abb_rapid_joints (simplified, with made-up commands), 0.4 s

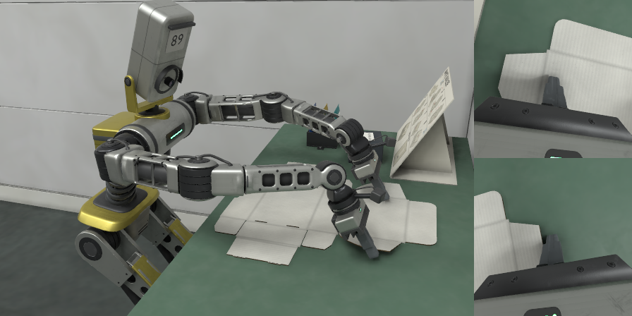R joints 96 23 -101 52 -96 61 -146, 697 -203 19, 50 -1 -86, -2 -100 0, 0. L joints 96 7 -102 42 -96 62 -141, 701 91 18, 51 0 -86, -1 -100 0, 0. Torso joints 230. Base. Camera 750 -1189 661, -33 86 -39, 94 34 -4
T_ROB_R: MoveAbsJ [96.3,22.9,-101.1,51.9,-96.4,61.1,-146.0], v10, fine, tool0;
T_ROB_R: g_MoveTo 0.0;
T_ROB_L: MoveAbsJ [95.6,6.5,-101.9,41.5,-96.5,62.0,-141.5], v10, fine, tool0;
T_ROB_L: g_MoveTo 0.0;
Set_torso [229.8];
Set_base [0.0,0.0,0.0];

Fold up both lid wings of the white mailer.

T_ROB_R: MoveAbsJ [94.1,25.0,-92.3,49.7,-86.4,58.4,-150.3], v100, fine, tool0;
T_ROB_L: MoveAbsJ [94.6,5.9,-101.9,40.2,-96.0,61.7,-142.6], v20, fine, tool0;
T_ROB_L: g_MoveTo 0.3;
